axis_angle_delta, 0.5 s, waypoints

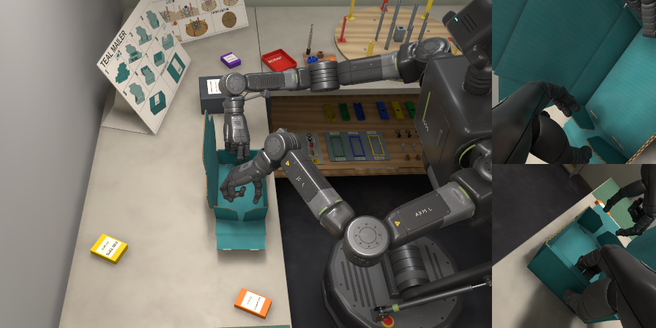R 601 -132 799, 5 11 -99, -15 98 10, 3, tips 17 41 122, 24 61 124, 4 57 124, -10 43 56, -22 42 51. L 602 74 855, -1 23 -97, -96 27 8, 52, tips 15 -13 125, 24 -79 126, 6 -80 125, -10 -40 66, -22 -39 59. Base. Camera 664 887 1922, -5 -66 -75, -100 5 2

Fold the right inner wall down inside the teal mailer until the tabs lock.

right position: 0.0 0.0 0.0; gripper: 0.0; thumb: 0.4 3.0 -1.7; index: -0.2 -1.7 -0.7; middle: 0.1 -1.6 -0.8; ring: 0.0 0.0 0.0; little: 0.1 0.0 0.0
left position: 0.9 0.2 0.0; rotation: -0.05 -0.18 -0.98 22.5; gripper: 3.3; thumb: 0.0 -0.9 0.0; index: 0.0 0.8 0.0; middle: 0.0 1.0 0.0; ring: 0.0 0.0 0.0; little: 0.0 0.0 0.0
base: 0.0 0.0 0.0
